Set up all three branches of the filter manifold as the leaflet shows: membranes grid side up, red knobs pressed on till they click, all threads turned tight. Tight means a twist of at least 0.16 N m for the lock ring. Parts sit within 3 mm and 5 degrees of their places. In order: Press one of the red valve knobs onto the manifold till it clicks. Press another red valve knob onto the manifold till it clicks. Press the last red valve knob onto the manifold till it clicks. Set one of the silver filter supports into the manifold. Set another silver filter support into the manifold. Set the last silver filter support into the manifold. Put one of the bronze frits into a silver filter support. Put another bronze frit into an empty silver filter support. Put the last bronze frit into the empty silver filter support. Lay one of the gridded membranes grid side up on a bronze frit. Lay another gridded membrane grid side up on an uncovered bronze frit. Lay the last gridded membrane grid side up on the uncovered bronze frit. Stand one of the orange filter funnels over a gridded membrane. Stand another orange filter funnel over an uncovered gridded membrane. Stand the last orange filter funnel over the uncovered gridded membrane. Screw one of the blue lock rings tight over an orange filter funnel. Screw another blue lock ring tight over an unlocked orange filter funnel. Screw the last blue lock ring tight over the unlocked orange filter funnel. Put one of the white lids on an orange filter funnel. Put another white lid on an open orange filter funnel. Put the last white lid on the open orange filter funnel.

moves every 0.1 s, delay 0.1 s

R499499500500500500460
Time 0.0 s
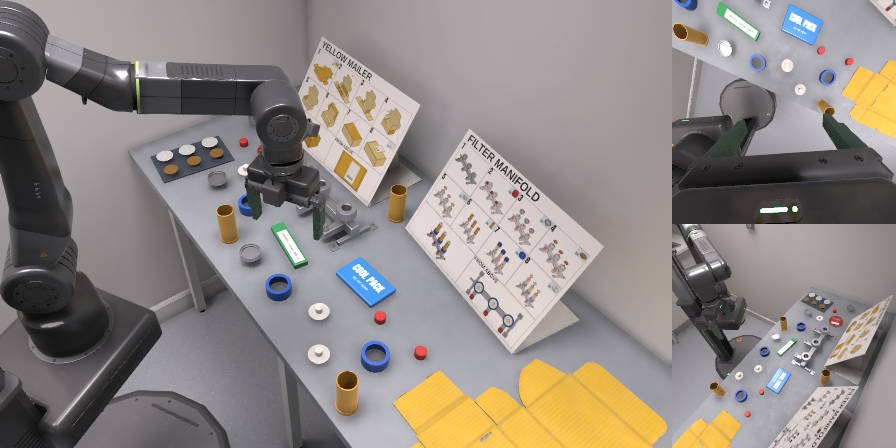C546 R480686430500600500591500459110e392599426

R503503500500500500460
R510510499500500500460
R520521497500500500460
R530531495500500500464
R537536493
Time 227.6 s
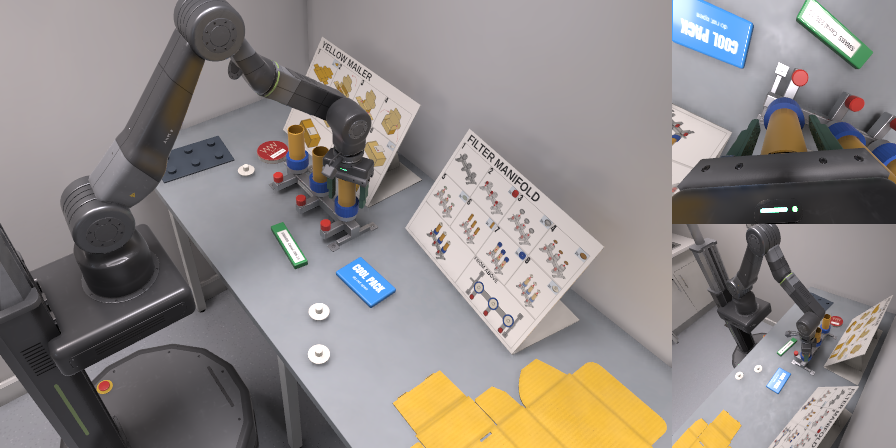C546 R508747512499600500403499524070e445623493

R499499499501447500500
R499499499500448500500
R499500500500448500500
R499500500500447500500
R499499500500447500500
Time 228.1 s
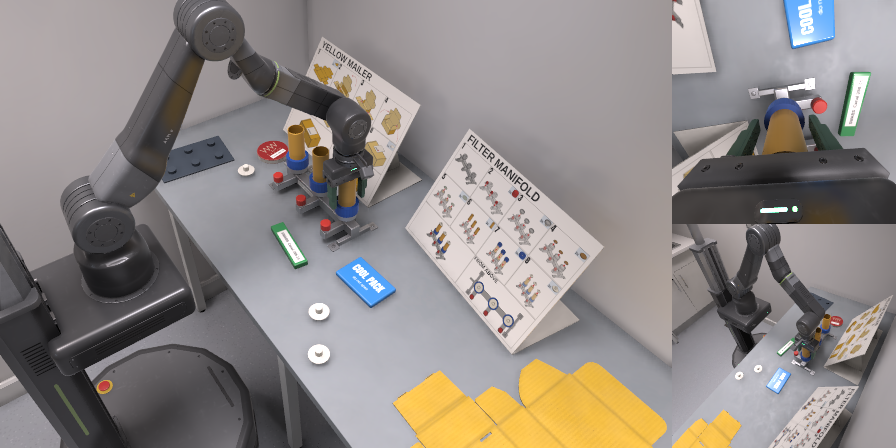C546 R508747511499600500427499432070e445623493

R499498500500448500500
R500499499500448500500
R500499499500447500500
R499499500500447500500
R499499500500447500500
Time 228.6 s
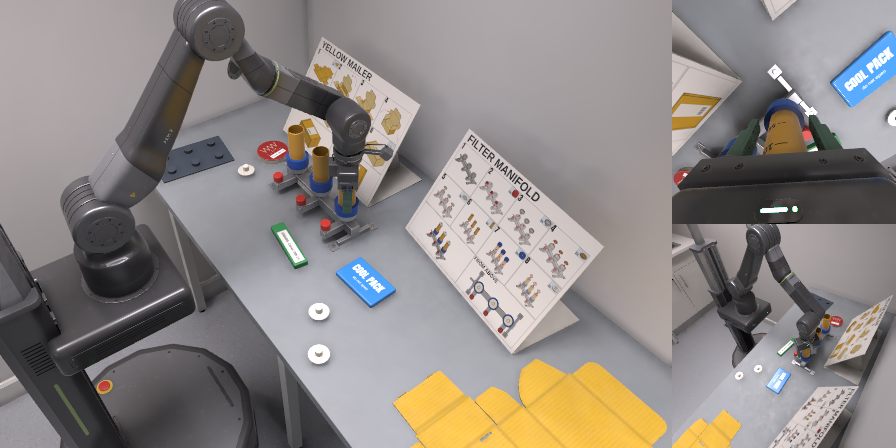C546 R509746511500600499508499400070e445623493

R499499500500448500500
R499499499500448500500
R499499500500449500500
R500499500495465503500
R500498501488486506500
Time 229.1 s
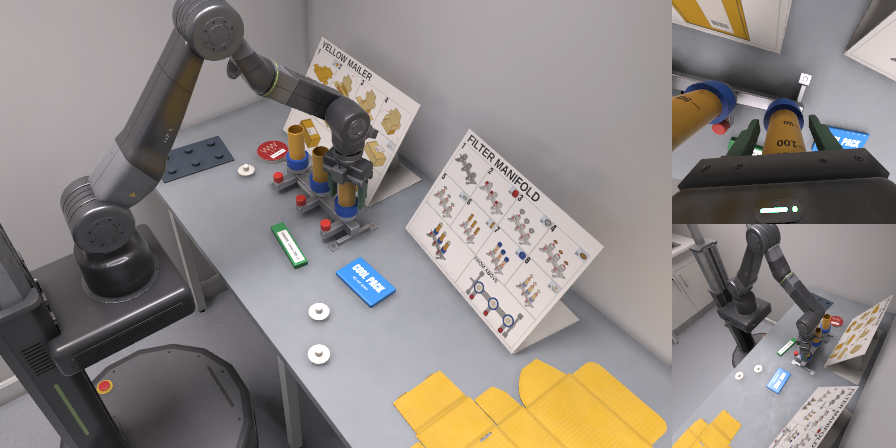C546 R509746511500600499587500451070e445623493

R500498503484497507500
R500498503483500507500
R500499501483501507500
R499501500483501507500
R499502501483500507500
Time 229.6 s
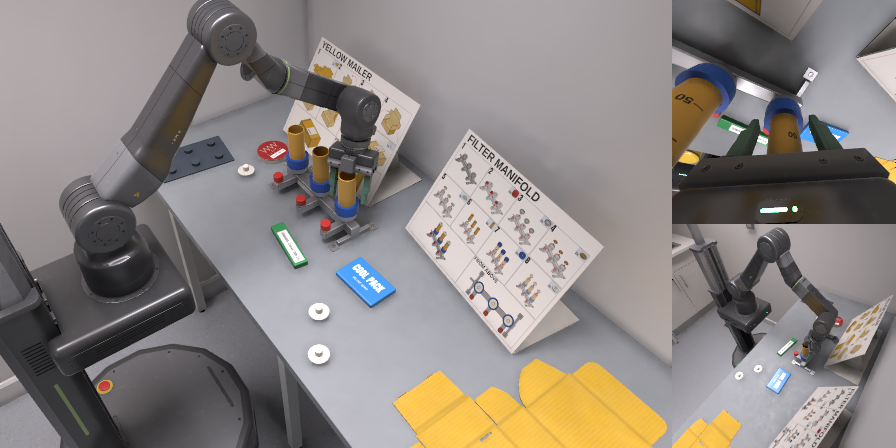C546 R509746512487594469593500462070e451634504

R499503500483500506500
R499506498485500506500
R497508496488500505500
R497507494493500503500
R497505494
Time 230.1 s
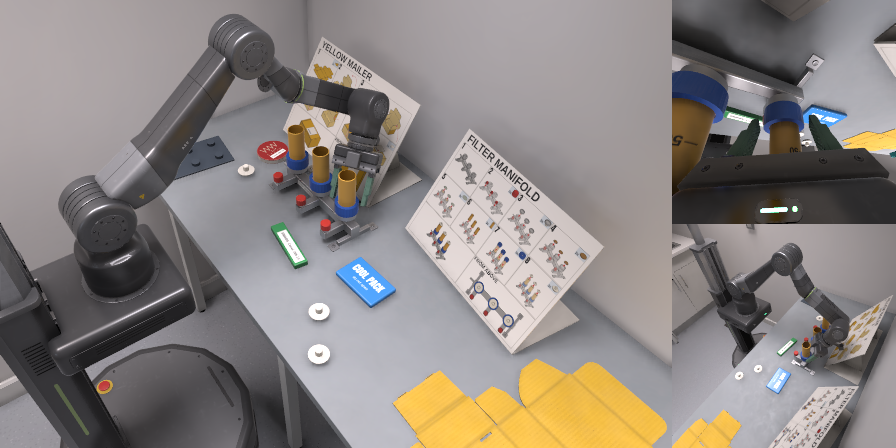C546 R509749512478580445593500463070e456646512

R498503496
hold
hold
hold
R499500499500500500484
hold
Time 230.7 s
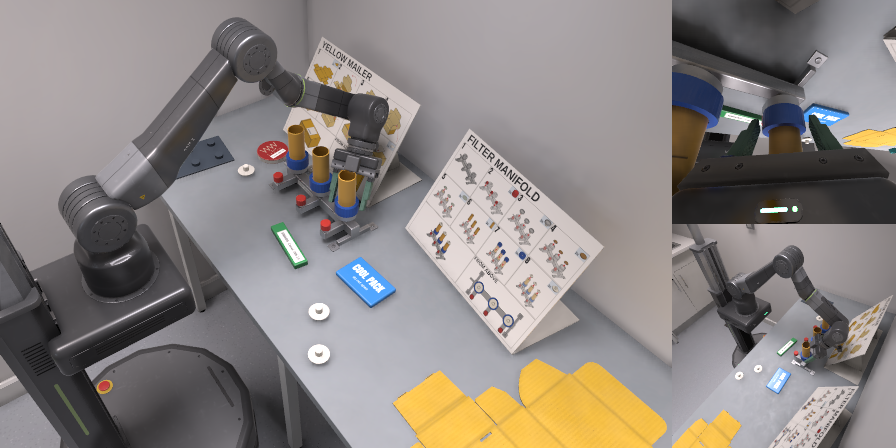C546 R508750511477580444593500463070e456646512

R500499500
R500499500
hold
hold
R500499500500503500494
R500499500500510500500
